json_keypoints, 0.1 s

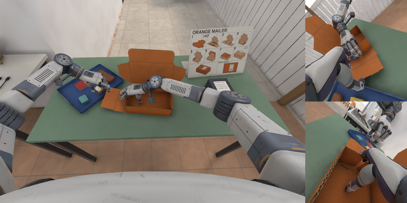R 549 129 811, 3 28 -96, 8 96 28, 94, tips 15 -8 124, 21 101 125, 4 101 125, -12 102 122, -27 99 105. L 568 280 871, -2 -21 -98, 9 97 -21, 41, tips 16 -7 120, 15 -83 116, 6 -44 74, -10 -40 67, -22 -39 59. Base. Head 0 55. Camera 121 0 1404, 58 0 -81, 0 -100 0
{"right": {"points": [545.9, 95.2, 926.3, 544.8, 74.0, 795.1, 554.2, 183.2, 827.1], "thumb": [14.9, -8.3, 124.2], "index": [21.0, 100.6, 125.2], "middle": [3.9, 101.1, 125.2], "ring": [-12.1, 101.8, 121.8], "little": [-27.5, 99.3, 105.0]}, "left": {"points": [570.5, 304.8, 988.2, 570.7, 309.5, 864.5, 565.3, 249.6, 877.4], "thumb": [15.6, -7.0, 120.1], "index": [15.2, -83.3, 115.6], "middle": [6.3, -43.6, 73.9], "ring": [-10.0, -40.2, 66.6], "little": [-21.8, -39.3, 59.5]}, "base": [0.0, 0.0, 0.000], "head": [0.003, 0.953]}

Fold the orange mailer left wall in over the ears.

{"right": {"points": [545.4, 92.9, 919.5, 544.2, 74.0, 788.3, 553.4, 181.1, 820.9], "thumb": [14.9, -6.3, 124.2], "index": [21.1, 101.3, 125.3], "middle": [3.9, 100.9, 125.2], "ring": [-12.2, 102.3, 121.8], "little": [-28.0, 101.0, 104.0]}, "left": {"points": [573.4, 309.3, 970.4, 572.2, 306.7, 847.3, 567.5, 253.3, 860.9], "thumb": [14.6, -12.0, 111.1], "index": [15.2, -78.3, 107.6], "middle": [6.3, -43.6, 74.7], "ring": [-10.0, -41.0, 66.2], "little": [-21.5, -39.3, 59.4]}}
